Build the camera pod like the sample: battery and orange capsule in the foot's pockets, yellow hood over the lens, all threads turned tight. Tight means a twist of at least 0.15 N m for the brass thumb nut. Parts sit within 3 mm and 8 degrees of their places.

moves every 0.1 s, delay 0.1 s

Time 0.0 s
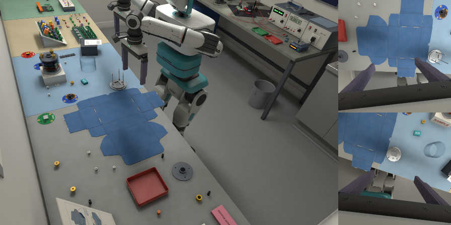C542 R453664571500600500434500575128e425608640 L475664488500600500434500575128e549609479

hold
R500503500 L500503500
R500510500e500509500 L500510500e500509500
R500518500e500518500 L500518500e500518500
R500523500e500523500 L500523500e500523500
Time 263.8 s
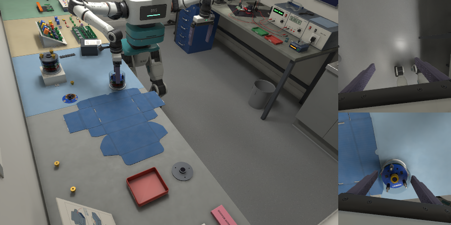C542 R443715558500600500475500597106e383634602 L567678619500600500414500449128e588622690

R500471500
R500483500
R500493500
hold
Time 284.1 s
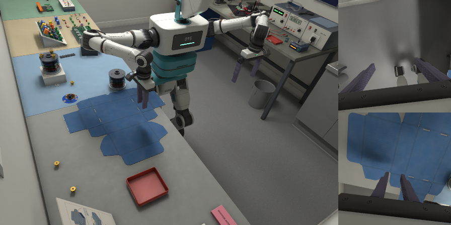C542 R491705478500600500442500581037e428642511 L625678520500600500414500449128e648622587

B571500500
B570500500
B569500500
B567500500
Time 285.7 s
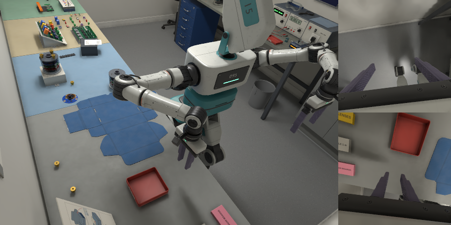C542 R538705398500600501442500581037e473642435 L671679440500600500414500449128e693622511

B505500500
hold
hold
R496494500500500500497
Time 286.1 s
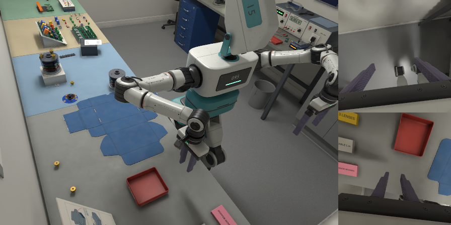C542 R539705396500600500442500581037e474642434 L672678439500600500414500449128e694622510

R489488498500501500500
R474487496500502500500
R460488495500502500500
R452492494500502500500
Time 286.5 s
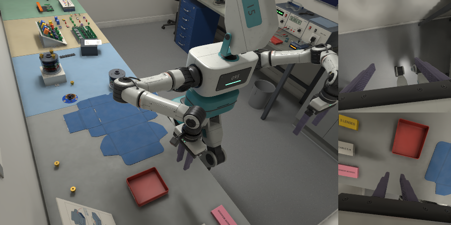C542 R531700395501600500443500583034e469650438 L672678439500600500414500449128e694622510

R450495493500502501500
R460498495
R472500497500501501500e496513506
R477501497e496505507
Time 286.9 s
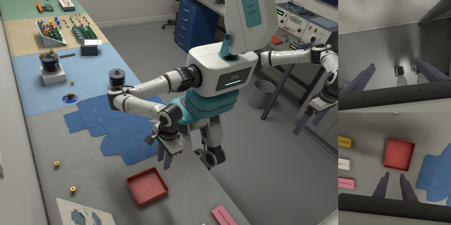C542 R512698392501600500445501584034e465662443 L672678439500600500414500449128e694622510

R477501497500501501500e495499507
R473500496500502501500e494500510
R464501495500502501500e493500512
R456502494500502501500e493501514
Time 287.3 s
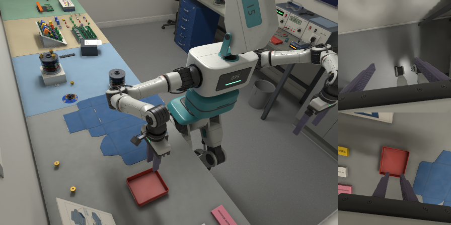C542 R501698390501600500447500585034e462663447 L672678439500600500414500449128e694622510

R450505494500502501500e493502515
R448505493500502501500
R448506493500502501500
R449507493499503500500
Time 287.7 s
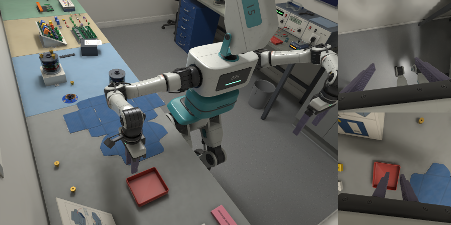C542 R479700386501600501450500587034e460664452 L672678439500600500414500449128e694622510

R449510493499503501500e500506501
R449511493500502501500e502505497
R450513492500502501500e503502493
R450515492499502501500e503499492
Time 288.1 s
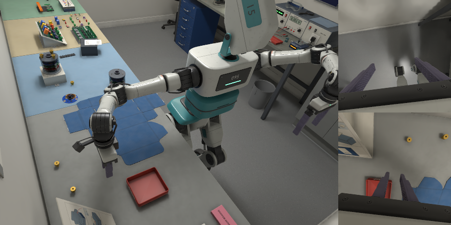C542 R456705383501600501453500588034e461666451 L672678439500600500414500449128e694622510

R451517492499502501500
R453521492500502502500
R458526493500502502500
R466529494
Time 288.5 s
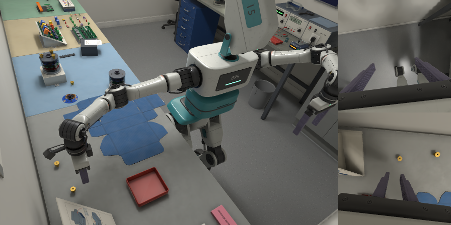C542 R436713379501600501456499590034e463661445 L672678439500600500414500449128e694622510

R478524496
R490516497
R497508497
hold
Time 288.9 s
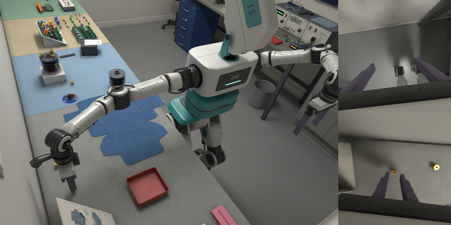C542 R428723378501600501457499590034e465659442 L672678439500600500414500449128e694622510

hold
R500500500499501500500
R500502500499502500500
R500504500500504500500
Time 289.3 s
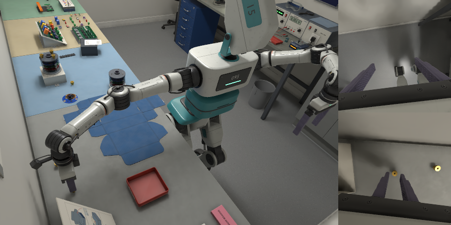C542 R428723378500600500458500591034e465660443 L672678439500600500414500449128e694622510

R500507499500508500500
R500510499500510500500
R499511500500509500500
R500510500500507500500
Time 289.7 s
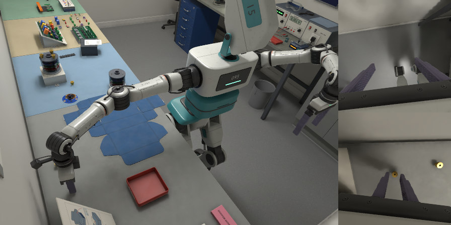C542 R428727377500600500469500595034e465660442 L672678439500600500414500449128e694622510

R500510500500504500500
R500509500
R500505500
hold
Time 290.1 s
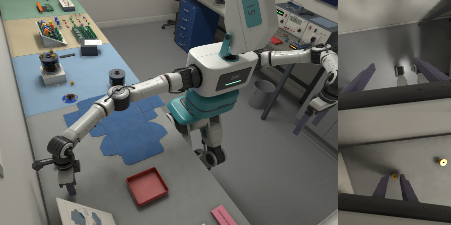C542 R428731377500600500473500596034e465660442 L672678439500600500414500449128e694622510

hold
R500500500500500500465
hold
hold
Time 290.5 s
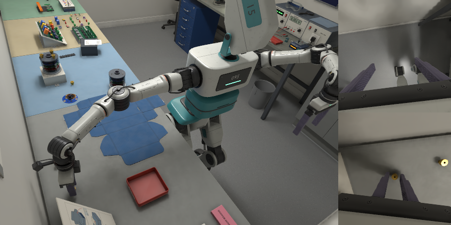C542 R428731377500600500473500596024e465661442 L672678439500600500414500449128e694622510

hold
hold
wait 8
R500493500
R500484500500499500500
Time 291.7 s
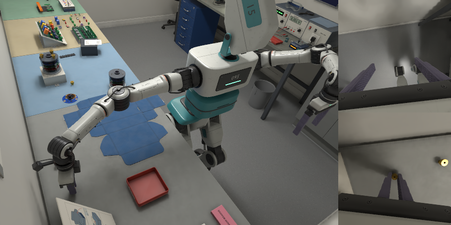C542 R428730377500600500473500596018e465660442 L672678439500600500414500449128e694622510

R500470500500495500500
R501458500500490500500
R503452499500487500500
R504450499501485501500
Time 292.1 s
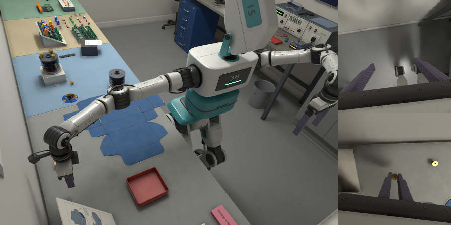C542 R428713377501600499461501592018e466658441 L672678439500600500414500449128e694622510

R506449498501484501500
R509449497501484501500
R513450497501484500500
R516453496500484500500
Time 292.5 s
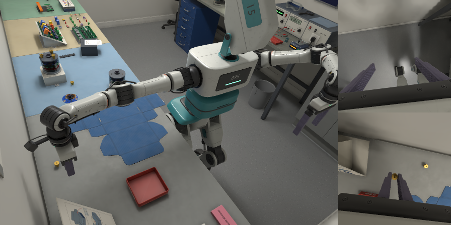C542 R432690376501600500440500580018e471647435 L672678439500600500414500449128e694622510

R518460496500486501500
R520466496501487501500e509479496
R521471495501489500500e508477501
R522477497500491499500e502482507
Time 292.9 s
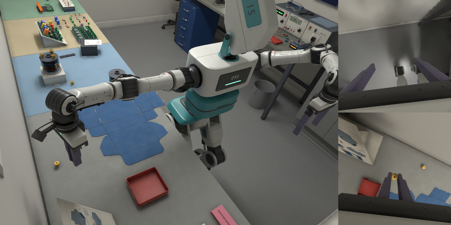C542 R441674374499600501425499566018e475637434 L672678439500600500414500449128e694622510

R522484498499492499500e497488510
R522488498500492499500e499489509
R527487498500490500500e498489509
R539489499500487500500e494491512
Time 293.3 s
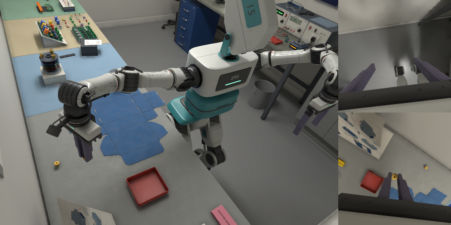C542 R451668374499600500417500555018e473632438 L672678439500600500414500449128e694622510

R548494501500485499500e492495513
R550500502500485499500e493497511
R551505503501484499500e496497509
R551510504501484499500e497495509
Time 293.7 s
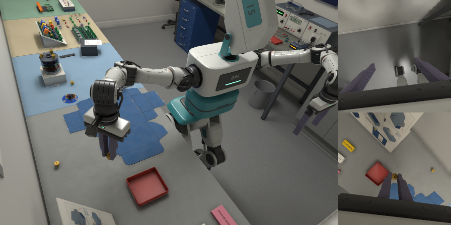C542 R473667375499600500406499534018e470630444 L672678439500600500414500449128e694622510

R549513505500484499500e499491510
R548516506500484499500e501488510
R548519507500485499500e500494505
R547521508500484499500e499502500
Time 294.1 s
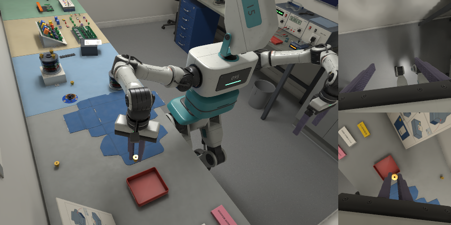C542 R494674379499600500401499511018e470626447 L672678439500600500414500449128e694622510

R546522509500484499500
R545523509500484499500
R544525510500484499500
R543527511500484499500
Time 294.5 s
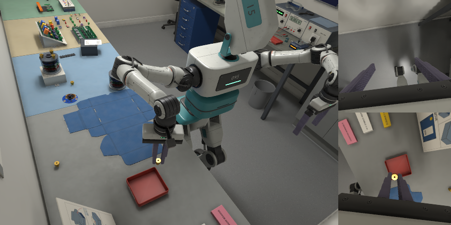C542 R513684385498600501401499486018e471627445 L672678439500600500414500449128e694622510

R541527511500487498500e503507489
R538528511499492498500
R531526509499497499500
R520520506
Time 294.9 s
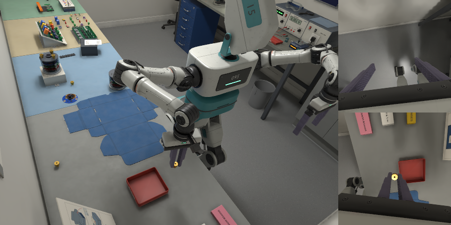C542 R529696391499600500404499473018e474628441 L672678439500600500414500449128e694622510

R510513502
hold
hold
hold
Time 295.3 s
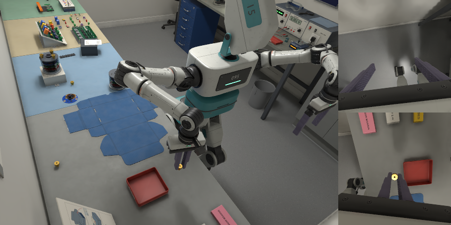C542 R532700391500600500404500474018e474628440 L672678439500600500414500449128e694622510

hold
B498500500
B492500500
R500500500 B486500500
B480500500
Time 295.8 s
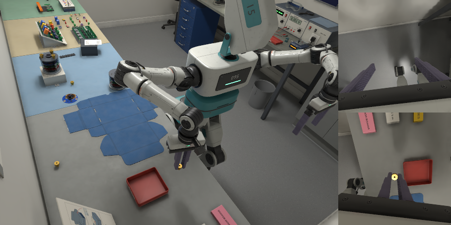C542 R531700393500600500404500473018e473628442 L671679440500600500414500449128e692622512

B474500500
B468500500
B462500500
B457500500
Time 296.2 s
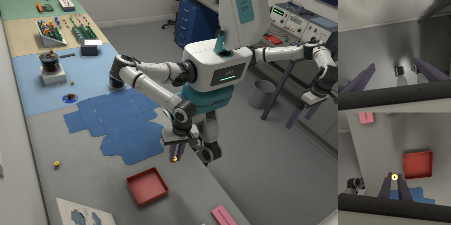C542 R524700404500600500404500473018e466628454 L665679451500600500414500449128e686622524

B453500500
B449500500
B445500500
B441500500
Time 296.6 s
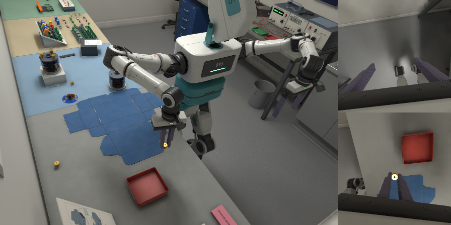C542 R513700422500600500404500473018e455628474 L654679470500600500414500449128e674622543

B437500500
B434500500
B432500499
B431500499
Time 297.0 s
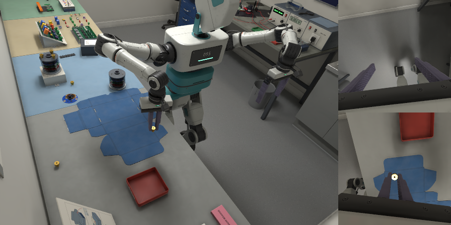C542 R499700447500600500404500474018e440628499 L639678494500600500414500449128e659622568

B429500500
B428500500
B428500500
B428500500
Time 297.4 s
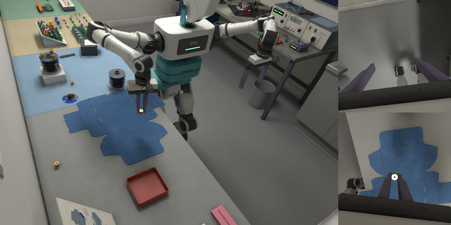C542 R483700474500600500404500474018e424628526 L623678521500600500414500449128e643622596

B429500500
B430500500
B432500500
B434500500
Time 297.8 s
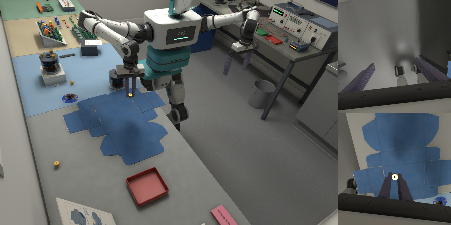C542 R467700501500600500404500474018e408628553 L607678549500600500414500449128e628622623

B437500500
B440500500
B444500500
B448500500
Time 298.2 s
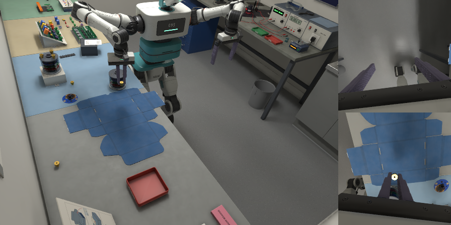C542 R453700525500600500404500474018e394628576 L593678573500600500414500449128e614622646

B452500500
B457500500
B462500500
B467500500
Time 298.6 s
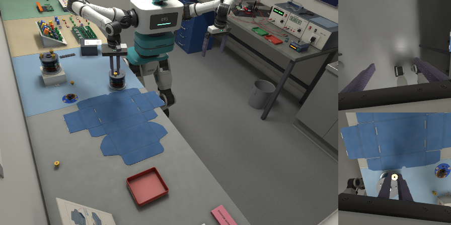C542 R443700543500600500404500474018e384628593 L583678590500600500414500449128e604622663

B472500500
B478500499
B485500499
B491500500
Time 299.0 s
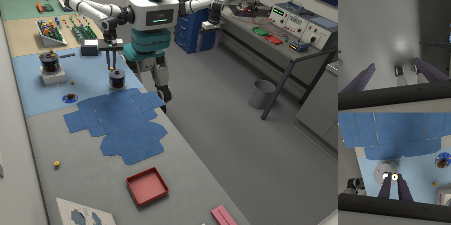C542 R437700553500600500403500474018e379628602 L577678600500600500414500450128e599622671

hold
hold
hold
hold
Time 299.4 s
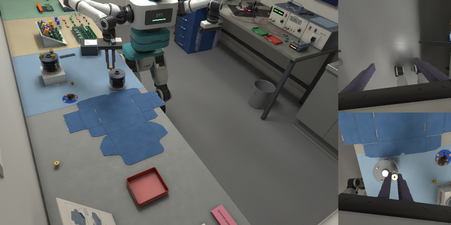C542 R436700554500600500404500474018e379628603 L577678601500600500414500449128e599622672

hold
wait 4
R500500501
hold
hold
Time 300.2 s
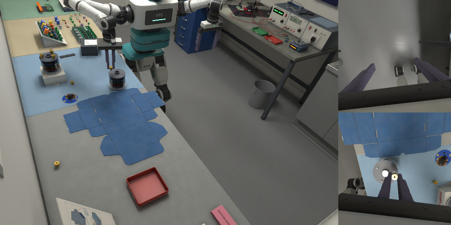C542 R436700554500600500404500474018e379628603 L577678601500600500414500449128e599622672

hold
R501503498
R502506496
R502507496
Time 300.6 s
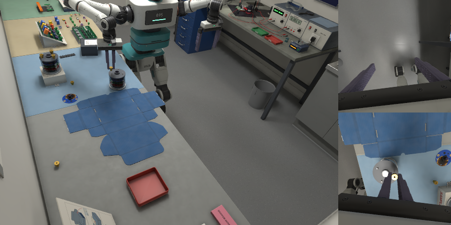C542 R436701554500600500404500474018e379628602 L577678601500600500414500449128e599622672

R501507498
R501506499
R501505500
R500504500
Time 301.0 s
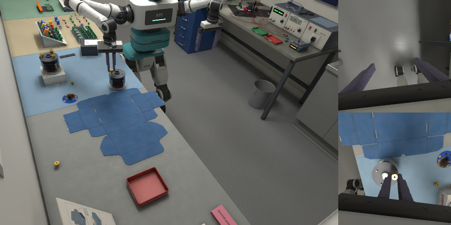C542 R437704553500600500404500474018e380628601 L577678601500600500414500449128e599622672

R500503500
R500503500
R500503500
hold
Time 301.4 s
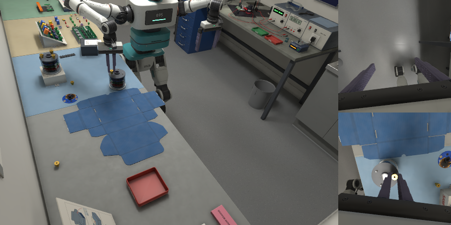C542 R437705553500600500404500474018e380629601 L577678601500600500414500449128e599622672

hold
hold
R500503500
R500506500500504500500
R500505500500523500500
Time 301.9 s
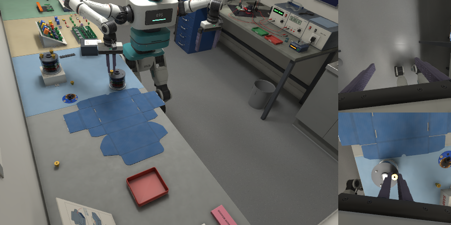C542 R437706553500600500403500474018e380629601 L577678601500600500414500449128e599622672

R500501499500543500500
R499501499500552500500
R499501500500553500500
R499501500500554500500
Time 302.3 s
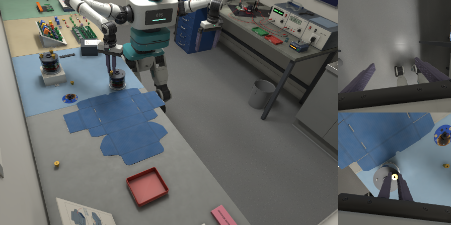C542 R437707553500600500407500536018e382625602 L577678601500600500414500449128e599622672

R500501500500554500500
R500501500500554500500
R499502500500554500500
R499502500500553500500e513481503
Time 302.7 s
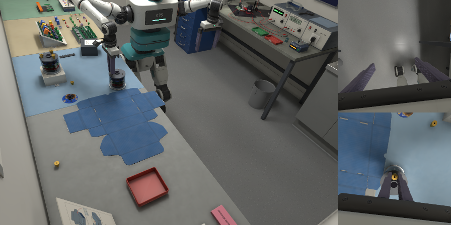C542 R437707553500600500463500593018e385619603 L577678601500600500414500449128e599622672

R499502500500553500500
R499502500500554501500
R499502500500554501500
R499502500500553500500
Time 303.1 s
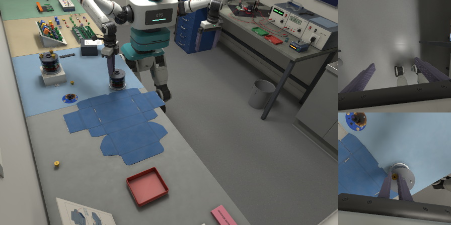C542 R437707553500600500542500591018e391610605 L577678601500600500414500449128e599622672

R499502500500553500500e509491501
R499502500500553500500e502499499
R500502500500554500500e499502499
R500502500500554500500e501500499
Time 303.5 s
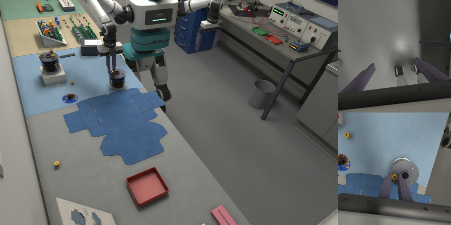C542 R437707553500600500595500532018e393608606 L577678601500600500414500449128e599622672

R500502500500553500500e501500499
R500502500500553500500e499501499
R500502500500554500500e499502499
R500502500500554500500e500501500
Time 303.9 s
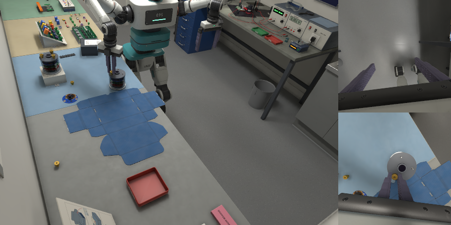C542 R437707553500600500588500452018e393608605 L577678601500600500414500449128e599622672

R500502500500553499500e501500500
R500502500500553499500e499501499
R500502500500553500500e498502499
R500502500500554500500e503498500
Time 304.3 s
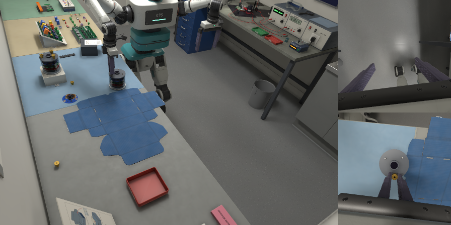C542 R437707553500600500526500403018e393608605 L577678601500600500414500450128e599622672

R500502500500550500510
R500502500500532500509
R500502500500514500500
hold
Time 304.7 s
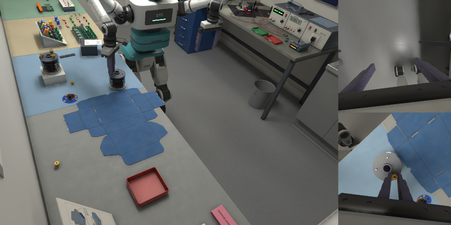C542 R437707553500600500467500406022e397605606 L577678601500600500414500449128e599622672

hold
hold
hold
hold
R500500500500478500500
